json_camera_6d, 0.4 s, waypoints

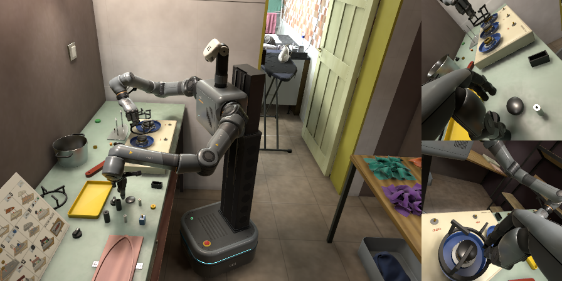R -408 -96 1667, 5 89 46, 58 34 -74, 0, tips 17 39 123, 24 54 125, 6 53 124, -14 43 56. L -378 214 1331, -3 86 52, 29 50 -81, 55, tips 17 -11 123, 27 -82 125, 6 -82 125, -13 -40 67. Base. Camera 1762, 4 -87 -50
{"right": {"position": [-0.408, -0.096, 1.667], "rotation": [0.812, -0.305, 0.497, 0.581, 0.343, -0.738], "gripper": 0.000, "thumb": [0.017, 0.039, 0.123], "index": [0.024, 0.054, 0.125], "middle": [0.006, 0.053, 0.124], "ring": [-0.014, 0.043, 0.056]}, "left": {"position": [-0.378, 0.214, 1.331], "rotation": [0.956, -0.123, 0.266, 0.291, 0.503, -0.814], "gripper": 0.055, "thumb": [0.017, -0.011, 0.123], "index": [0.027, -0.082, 0.125], "middle": [0.006, -0.082, 0.125], "ring": [-0.013, -0.040, 0.067]}, "base": [0.000, 0.000, 0.000]}

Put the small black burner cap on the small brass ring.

{"right": {"position": [-0.399, -0.069, 1.652], "rotation": [0.728, -0.360, 0.583, 0.682, 0.300, -0.667], "gripper": 0.000, "thumb": [0.027, 0.084, 0.092], "index": [0.021, 0.023, 0.107], "middle": [0.006, 0.032, 0.110], "ring": [-0.014, 0.043, 0.056]}, "left": {"position": [-0.378, 0.214, 1.331], "rotation": [0.956, -0.123, 0.267, 0.292, 0.504, -0.813], "gripper": 0.055, "thumb": [0.017, -0.011, 0.123], "index": [0.027, -0.083, 0.125], "middle": [0.006, -0.082, 0.125], "ring": [-0.013, -0.040, 0.066]}, "base": [0.000, 0.000, 0.000]}
